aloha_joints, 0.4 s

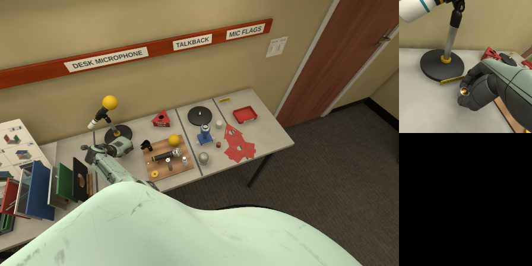R joints -96 37 41 -38 -63 94, 111 697 28, -6 19 -98, 94 33 0, 21, tips 19 33 149, 31 73 150, 8 73 150, -13 49 80. Torso joints 806. Base. Head 46 55. Camera 80 52 915, 39 41 -82, 72 -69 0
[-1.678, 0.642, 0.715, -0.665, -1.102, 1.640, 0.18, 0.019, 0.033, 0.149, 0.031, 0.073, 0.150, 0.008, 0.073, 0.150, -0.013, 0.049, 0.080, 0.806, 0.000, 0.000, 0.000, 0.808, 0.967]

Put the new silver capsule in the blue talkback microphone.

[-1.679, 0.627, 0.777, -0.652, -1.143, 1.611, 0.03, 0.021, 0.046, 0.147, 0.030, 0.070, 0.148, 0.008, 0.067, 0.148, -0.013, 0.049, 0.075, 0.806, 0.000, 0.000, 0.000, 0.808, 0.966]
